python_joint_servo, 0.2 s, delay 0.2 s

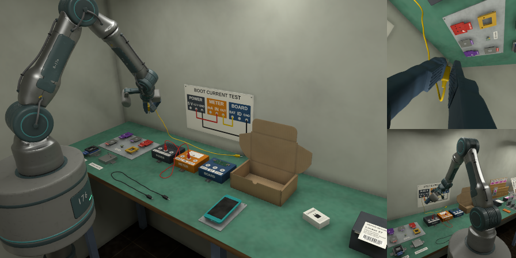R joints -48 30 117 76 38 -123, 292 511 1114, -24 63 -74, -95 -30 5, 10. Torso joints 334. Base. Camera 710 -890 1606, -13 91 -39, 99 11 -6
arm.servo_j([-0.838, 0.524, 2.037, 1.324, 0.659, -2.152])
arm.gripper.move(0.010)
torso.move(0.334)
base.move(0.000, 0.000, 0.000)

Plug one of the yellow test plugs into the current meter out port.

arm.servo_j([-0.986, 0.471, 2.040, 1.216, 0.727, -2.106])
arm.gripper.move(0.000)
